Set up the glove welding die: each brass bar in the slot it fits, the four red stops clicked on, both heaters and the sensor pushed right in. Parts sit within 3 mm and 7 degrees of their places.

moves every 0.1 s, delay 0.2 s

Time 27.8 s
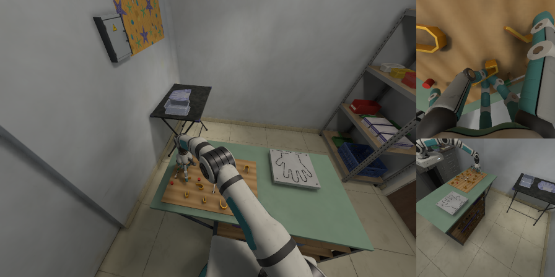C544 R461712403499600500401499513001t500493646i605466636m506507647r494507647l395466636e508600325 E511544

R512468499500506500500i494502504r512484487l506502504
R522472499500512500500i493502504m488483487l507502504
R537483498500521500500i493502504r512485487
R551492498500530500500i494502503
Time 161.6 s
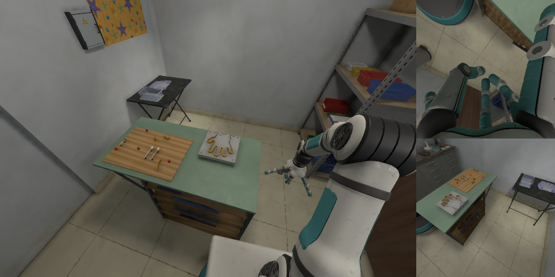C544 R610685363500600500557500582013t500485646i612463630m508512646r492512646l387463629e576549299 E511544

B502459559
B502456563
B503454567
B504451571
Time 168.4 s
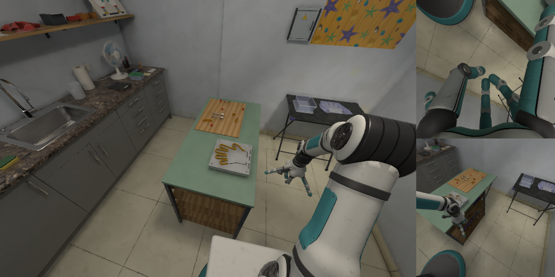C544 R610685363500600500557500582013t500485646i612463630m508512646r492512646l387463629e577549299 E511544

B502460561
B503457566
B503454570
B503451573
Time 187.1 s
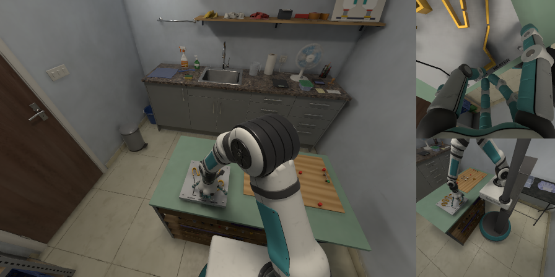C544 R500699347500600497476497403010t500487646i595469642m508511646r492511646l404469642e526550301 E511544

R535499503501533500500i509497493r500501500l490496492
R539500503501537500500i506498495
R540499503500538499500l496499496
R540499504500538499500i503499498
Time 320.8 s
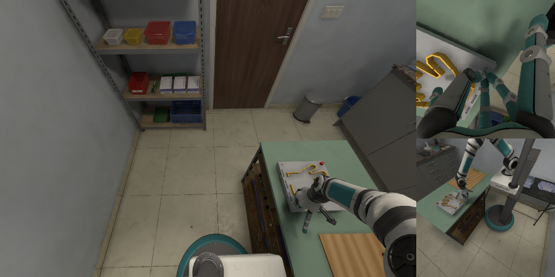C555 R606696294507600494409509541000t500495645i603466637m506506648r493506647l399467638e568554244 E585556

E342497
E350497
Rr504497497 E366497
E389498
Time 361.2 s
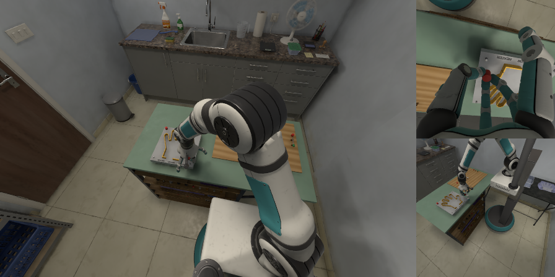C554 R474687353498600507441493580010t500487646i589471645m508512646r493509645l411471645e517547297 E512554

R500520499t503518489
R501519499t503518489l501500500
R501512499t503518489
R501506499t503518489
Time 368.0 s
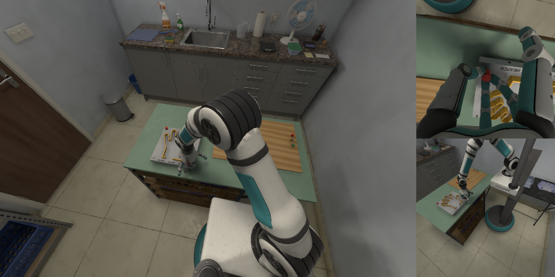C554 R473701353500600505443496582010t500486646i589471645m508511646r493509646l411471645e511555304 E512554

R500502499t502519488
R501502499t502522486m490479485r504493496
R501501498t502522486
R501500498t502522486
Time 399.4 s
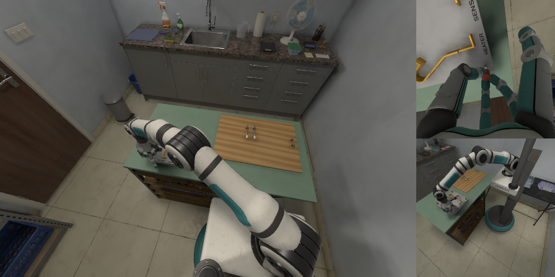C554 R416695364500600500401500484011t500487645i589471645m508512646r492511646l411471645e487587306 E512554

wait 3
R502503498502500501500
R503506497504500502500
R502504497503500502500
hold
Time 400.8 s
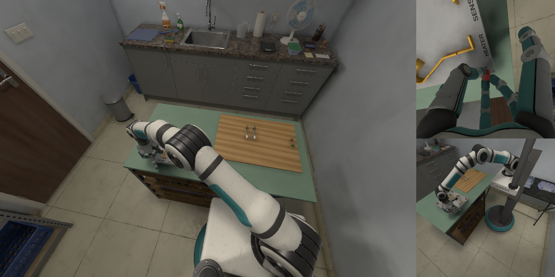C554 R416697364498600503401498484011t500487645i589471645m508512646r492511646l411471645e488584305 E512554

R501501498
R501502499
R500501499
R501501499
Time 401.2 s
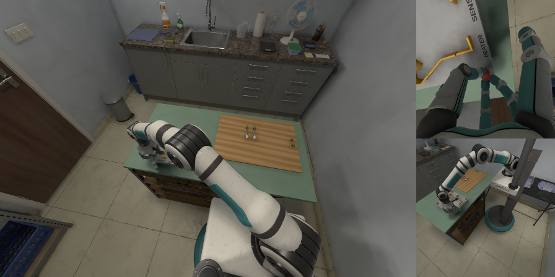C554 R416698363497600504401498484011t500487645i589471645m508512646r492511646l411471645e488584305 E512554

R501501499
R501501499
R501501499
R501501498
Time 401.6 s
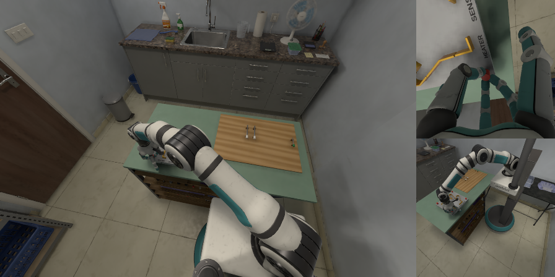C554 R416700363497600504401498484011t500487645i589471645m508512646r492511646l411471645e488585305 E512554

R501502498
hold
R501502499
Rt500521485m488482486r514482485
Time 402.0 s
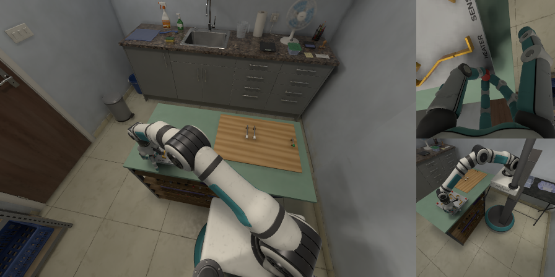C554 R416700363497600504401497484011t500487645i589471645m508512646r491511646l411471645e487585305 E512554

R501500498
hold
hold
hold
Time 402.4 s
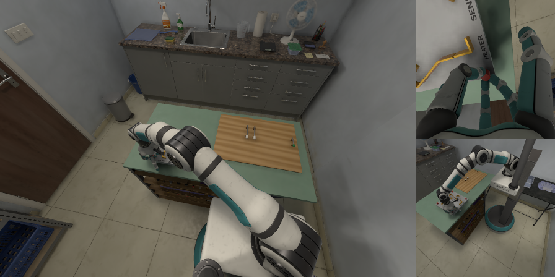C554 R416701363497600504401498484011t500487645i589471645m508512646r491511646l411471645e487586306 E512554

R501501498
R501503498
R501504498
R501505498
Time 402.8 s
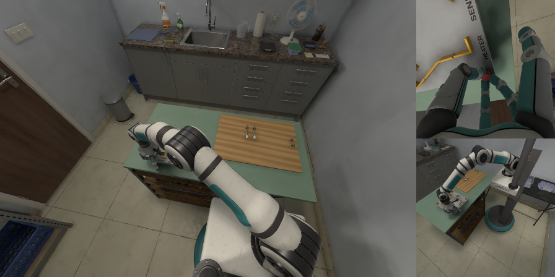C554 R416701363497600504401498484011t500487645i589471645m508512646r491511646l411471645e487586306 E512554

R501507498
R501509498
R501511498
R502511498t500523484m488483487r513483487
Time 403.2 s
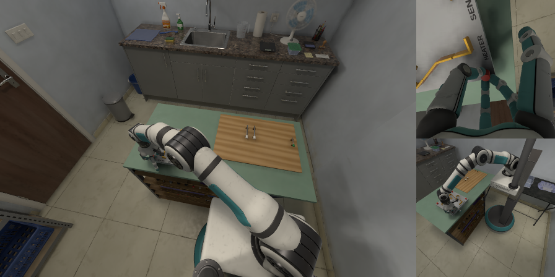C554 R416702364496600505401497484011t500487645i589471645m508511645r492511645l411471645e487587306 E512554

R502509497
R502506497
R502504498
R502502498
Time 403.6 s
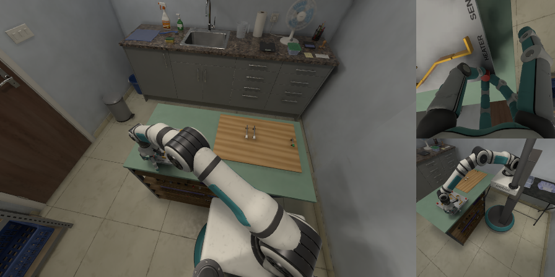C554 R415703364496600505401497484011t500486645i589471645m508511645r491510645l411471645e486588306 E512554

R502501497
hold
hold
R501501498t500517490m492488491r510488491
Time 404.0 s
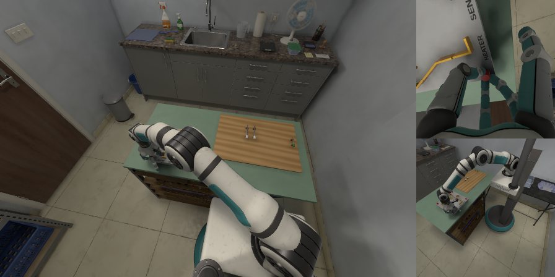C554 R416702364497600504401497484011t500487645i589471645m507511645r491511645l411471645e487587306 E512554

Rt500505498m497496498r503496498
Rt500499500m500501500r499500500
Rr499501500
Rt500500499m500501499
R501500498t500500499m501501499r500501499
R501495498t500498500i502499499m502502500r499502500l498499499
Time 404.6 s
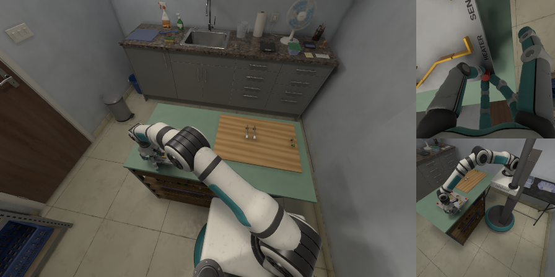C554 R416702364497600504401497484014t500484646i589471645m508513646r490512646l411471645e487587306 E512554

R501489498t500498500r499502500
R501479499r499502500
R501473499i507498496m501501501l493498497
R501477500t500499501i513496492m502501501r500502501l488496493
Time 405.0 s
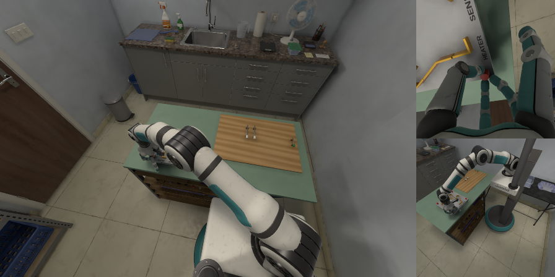C554 R416701363497600504401498484018t500483645i590471645m509514645r489513646l410471644e487586305 E512554

R502486499t500498501i513496492m502501501l487496492
R501493499i512496492m502501501l487496491
Ri510497493r500501500l490497492
Rt500499500i508497493l492497494
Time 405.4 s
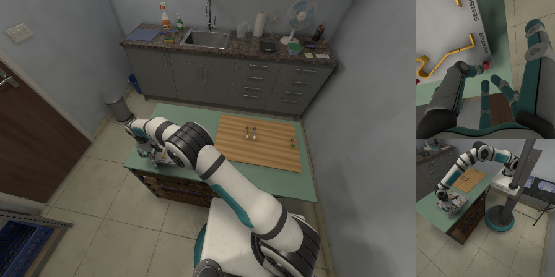C554 R416692363497600504401497484022t500481646i601467639m511515646r488516647l400467639e489580304 E512554

Ri506498495m500501500l494498495
Rr499501500
Rt500490504i499501501m506509504r494508504l503501503
Rt500467507i489504508m519527507r481526507l511504509
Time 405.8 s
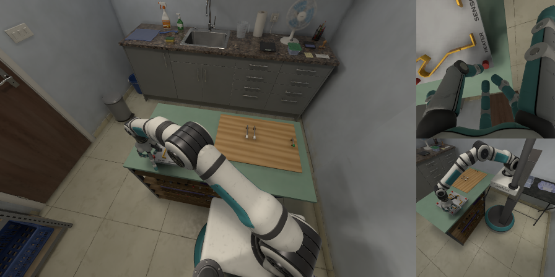C554 R416691363497600504401498484024t500480646i610464632m512516647r488516647l388464630e489580304 E512554

Rt500447505i480507514m533545504r468544504l520507513
Rt500446498i478507513m535548497r465548497l522507513
Rt500461493i484505509m525534493r475535493l516505508
Rt500478494
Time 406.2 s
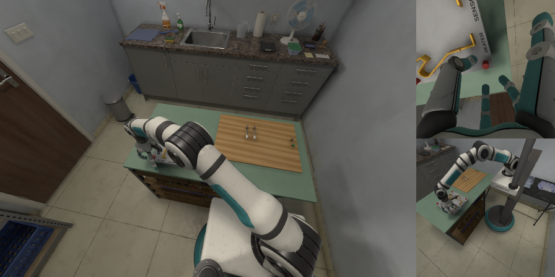C554 R416691363497600504401498484080t500450654i602467638m528538654r472538654l398467638e489580304 E512554

hold
hold
Ri499500500
Rt500503500i498501500m499499500r501499500l503501501
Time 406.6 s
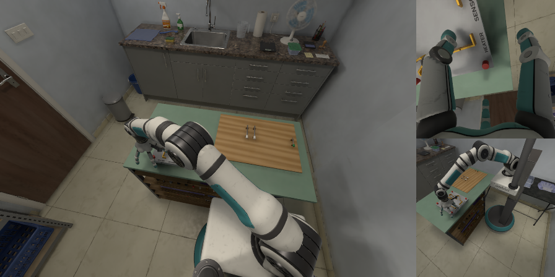C554 R416691363497600504401498484158t500410647i587472647m552572647r448572647l413472646e489580304 E512554

R504499500500501500500t500507500i495502500m497496500r503496500l506502501
R510499501500503500500t500509500i492503500m495493500r505493500l509503501
R524498505500507499500t500510500i490503500m494492500r506492500l510503500
R539498509500512499500t500509499i490503499m494492499r506491499l510503499
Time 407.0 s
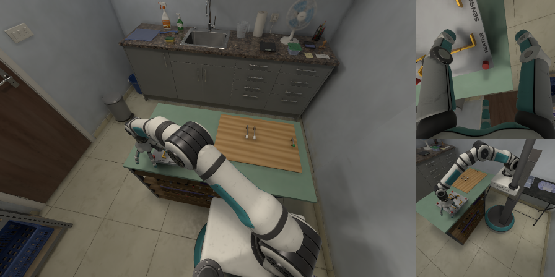C554 R417692363497600504401498485158t500412647i584473647m551571647r449571647l416473647e489580304 E512554

R552498513500516499500t500507499i490503499m494491499r506491499l510503499
R561498515499519499500t500506500i490503500m494491500r506491500l510503500
R565499515499520499500t500506500i490503500m494491500r506492500l510503500
R565499516499520499500t500506500i489503500m493491500r506491500l510504500
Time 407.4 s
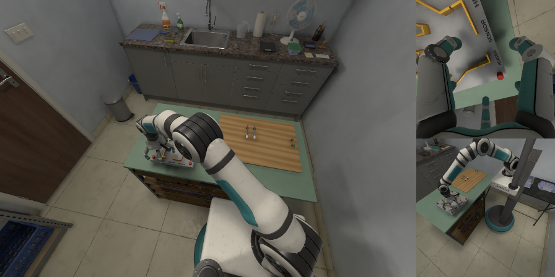C554 R433691368499600504400499502133t500424647i571477647m544560646r457560647l429477647e496572306 E512554

R565499516499521499500t500507500i489504500m493491500r507491500l511504500
R566499516499521499500t500508500i489504500m493490500r507490500l511504500
R566499515499520499500t500509500i489504500m493490500r507490500l511504500
R565499515499520499500t500509500i488504500m493490500r507490500l511504500
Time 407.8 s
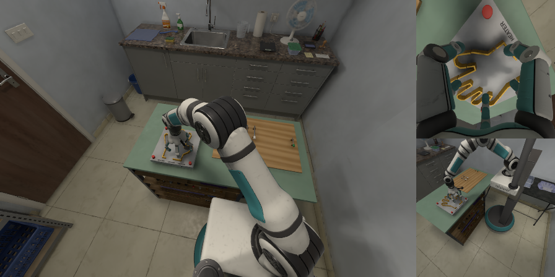C554 R461692375501600503406500533112t500432647i559481646m536550646r464550646l441481647e509564311 E512554

R565498516499521498500t500509500i489503500m493490500r507490500l511504500
R565498516499521498500t500509500i489503500m493490500r507490500l512503500
R565499516499520499500t500509500i489503500m493490500r507490500l512503500
R566499516499520500500t500510500i489504500m493490500r507490500l512503500
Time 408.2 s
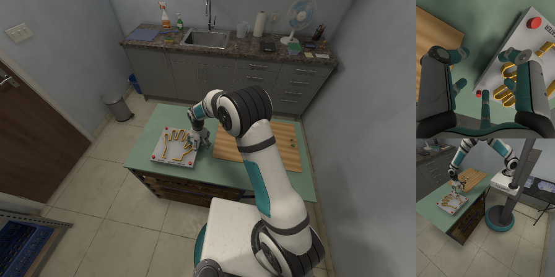C554 R490691383502600500421502561086t500442647i546485647m528538647r472539647l453485647e522559315 E512554

R566499516500521499500t500511500i489504500m493491500r507490500l511504500
R566499516499521499500t500511500i488504500m493491500r507491500l511504500
R565499516499520500500t500511500i495502500m497496500r503496500l505502500
R565499515499520500500t500511500i495502500m497496500r503496500l505502500
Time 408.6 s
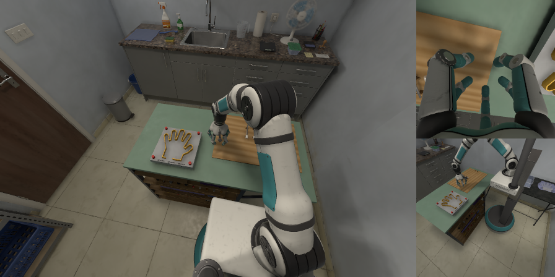C554 R519691390502600498444503583059t500454647i534489647m520527647r480527647l467489647e536559319 E512554

R565499515499520499500t500512500i497501500
R563499515499520499500t500503499i494502498m497495498r504495498l506502498
R558499514500518500500t500509496i483505493m490487493r510487493l516505493
R553500513500516500500t500502500i499500500m500501500r500501500l501500500
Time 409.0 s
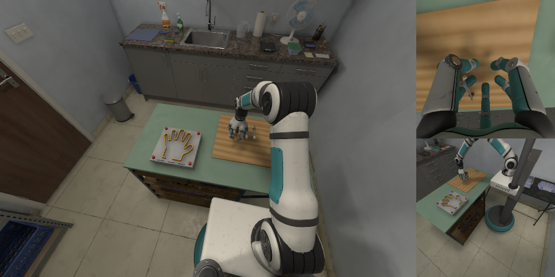C554 R548691398501600495473505596041t500468647i526492647m516522647r484522647l474492647e550562323 E512554

R544505510499514500500t500503499i498500499m499498499r501498499l502501499
R535511508500511500500t500507498i494502497m496494497r504494497l507502497
R525516505500508499500t500500501i505498502m503504502r497504502l495498502
R516518503500505499500t500500501i501500501m501501501r499501501l499500501
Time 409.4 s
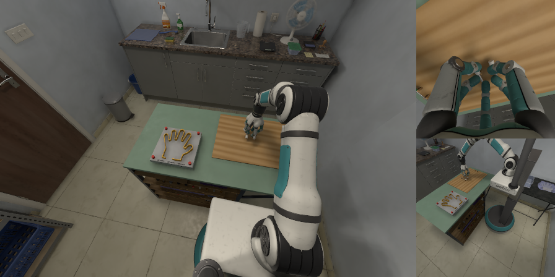C554 R571693404499600494498506600030t500473646i519494645m512517645r488517645l480494645e561568327 E512554

R509514501t500497503i509497504m506508504r494508504l491497504
R504507500501501500500
hold
R501500498
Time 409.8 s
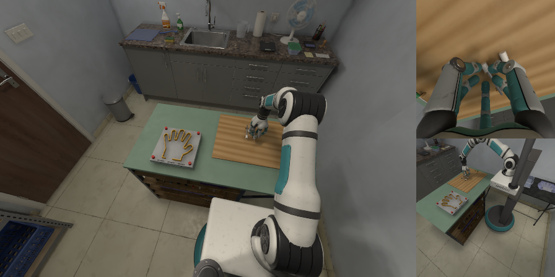C554 R579700406499600493506507600030t500475646i520493645m513518645r487518645l479493645e565575330 E512554

hold
hold
R500499499
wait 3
R501500499
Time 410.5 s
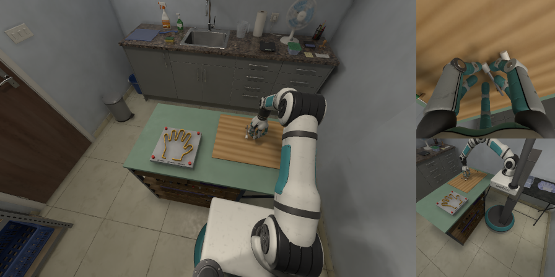C554 R579701406499600494507506600036t500474647i525492647m515521647r485521647l475492647e565575330 E512554

R501502499
R501506499
R500511500
R500515500
R500515499
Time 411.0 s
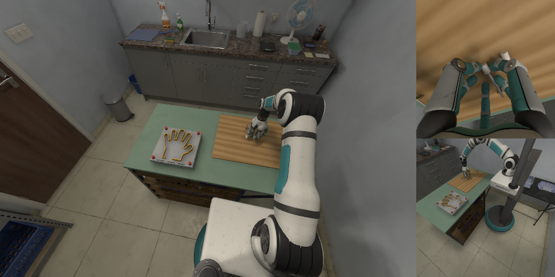C554 R579703406499600494507506600036t500474647i525492647m515521647r485521647l475492647e566576331 E512554

R501510498
R501504499
R501502498
R500502499
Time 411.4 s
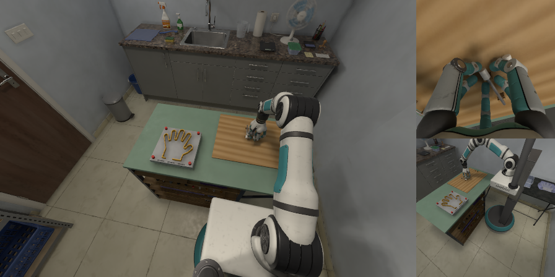C554 R579709406499600494507506600036t500474647i525492647m515521647r484521647l475492647e566580333 E512554

Rr501499500
hold
Rt500503500i498501500m499498500l502501500
Rt500506500i495502500m497496500l505502500
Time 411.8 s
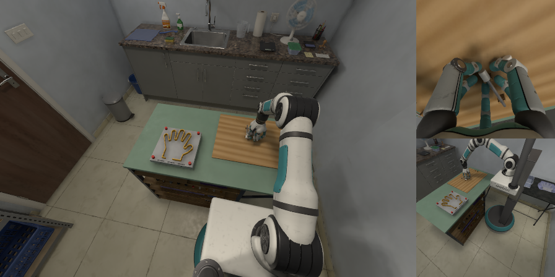C554 R579710406499600494507506600036t500474647i525492647m515521647r484522647l475492647e566581333 E512554

Rt500506500
Rt500506500i495502500m497496500l506502500
Rt500501499i494502499m499499499l506502499
Rt500501499l506502500
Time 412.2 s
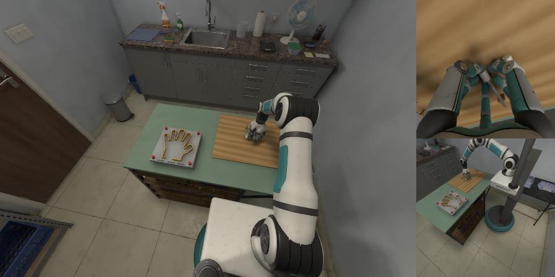C554 R579710406499600494507506600031t500479647i521493647m514519647r484521647l479494647e566581333 E512554

R501499499i495501500l506502500
Ri496501500l505501500
Ri496501500l501500499
Rt500502499i499500499r502498499l503501498
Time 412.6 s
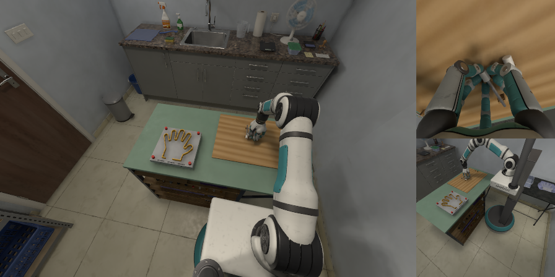C554 R579710406499600494507506600031t500479647i515495647m514518647r484522647l485495648e566581333 E512554

Rt500504498i496501498m497496498r504495498l506502497
hold
Rm497497498r503495498
Ri496501498
hold
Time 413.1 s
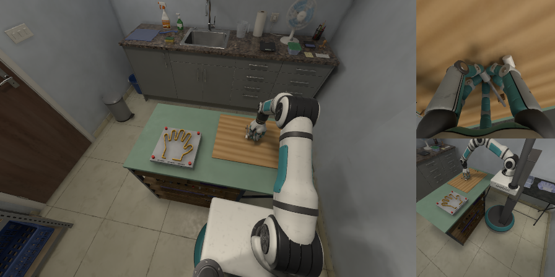C554 R579710406499600494507506600029t500480647i514495647m514517646r485521647l486496647e566581333 E512554

R501497499498500501500m497499499
R501496499496500501500
R501495500495500501500
R501493500494500501500
R501494500495500501500
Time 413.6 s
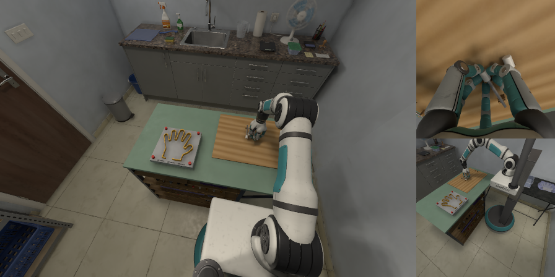C554 R579709406498599490507510599029t500480647i515496647m514517646r485521647l486496647e566582333 E512554

R501495500496500501500
R501496500496500501500
Ri495499498r500499499l506499498
R500499499499500500500
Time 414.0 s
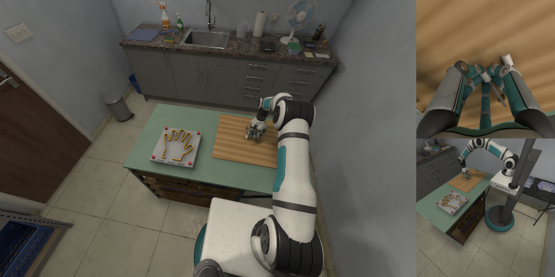C554 R579707407497598482506518598025t500481646i515497647m512517646r487518646l486497647e566586335 E512554

hold
hold
Ri495498498m500499500r501501501l506499497
Rt500504498i492499496m499498499r503497498l508500495
Rt500508496i486501492m495492495r507492495l515502491
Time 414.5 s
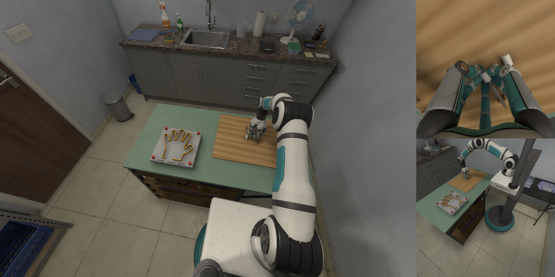C554 R579707406497598481506520598025t500481646i515497647m512517646r486518645l486496647e566587335 E512554

Rt500513493i479503487m489485490r511485490l522504486
Rt500514492i477503485m487484488r513484488l523504485
Rm488486490l524502485
Rt500511494i478501486m488491492
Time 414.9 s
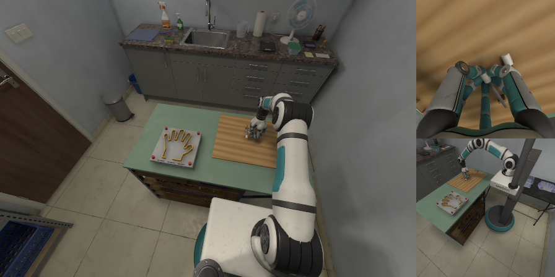C554 R579707407497598481507519598020t500484645i513498645m512512644r487516645l487498646e566587335 E512554

R501497499r512487491
R501494499i478500487m487492492l524501485
R501489499i478500486
R499479498
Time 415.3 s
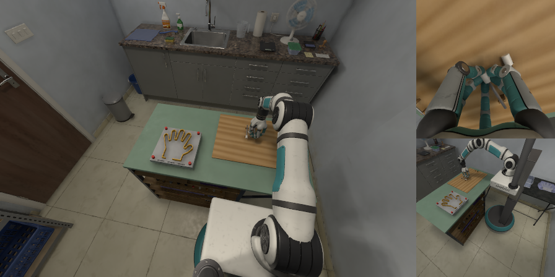C554 R579706406497598481506520598018t500484645i513498645m511511643r488515644l487497646e566587335 E512554

R496471497t500512493i478500486m486493492r512488490l524501485
R487472492
R476479485
R462488478501500500500i477499486m485494492l524500485
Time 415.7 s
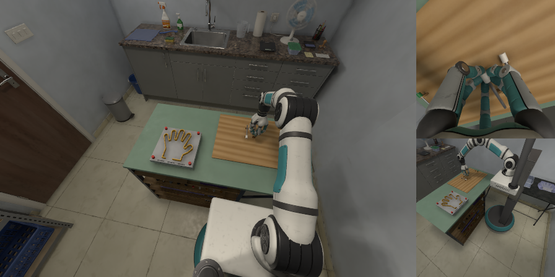C554 R577697406497598481507519598018t500483645i513498645m511511643r488515645l487497646e566581333 E512554

R451496473
R445499469501500500500
R444499468501500500500i477498486m485495492r513488490l525499485
R443498468501500500500
